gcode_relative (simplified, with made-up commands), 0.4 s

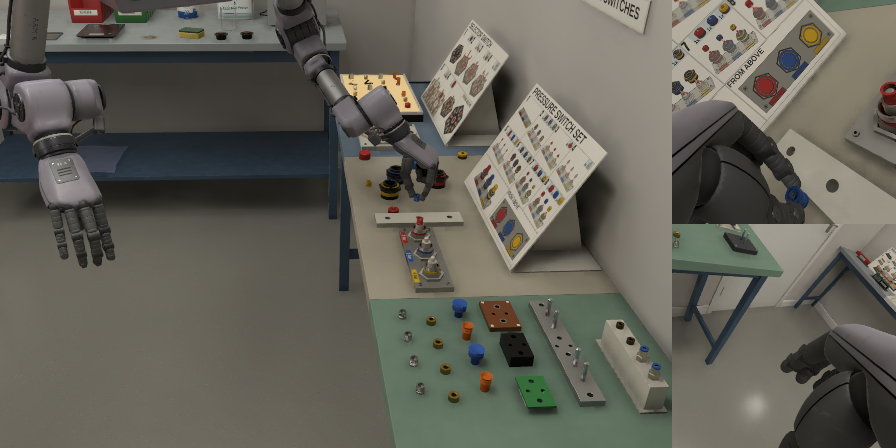R 350 -300 213, 0 0 -100, 100 0 0, 96, tips 15 -12 123, 26 105 124, 5 106 125, -16 106 122, -40 102 103. L 273 453 59, 0 0 -100, -77 -63 0, 2, tips 14 -34 125, 21 -58 127, 5 -44 68, -11 -41 61, -27 -38 55. Base. Camera 1361 -521 781, -72 49 -49, 56 83 1

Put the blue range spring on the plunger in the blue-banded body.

T2 G91 G1 X74.0 Y-50.2 Z31.9 A-0.4 B0.3 C-3.9 S0.0
